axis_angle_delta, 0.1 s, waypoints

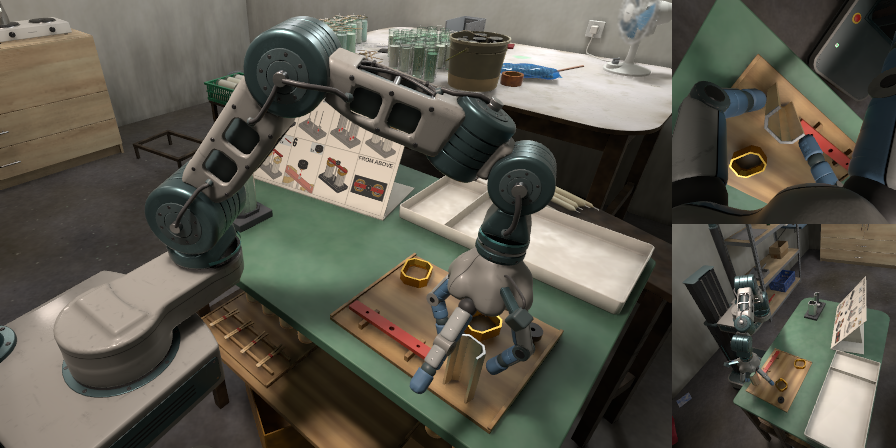R 342 -407 106, -10 2 -99, 19 98 0, 58, tips 0 -39 158, 124 0 138, 0 38 157, -124 0 138. Base. Camera -123 -501 602, 68 48 -55, 58 -82 0

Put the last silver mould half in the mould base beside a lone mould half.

position: 0.0 0.0 -0.4; rotation: -0.60 -0.66 0.45 0.4; gripper: 5.8; thumb: 0.0 0.1 0.0; index: 0.0 0.0 -0.1; middle: 0.0 0.0 0.0; ring: 0.0 0.0 0.0
base: 0.0 0.0 0.0
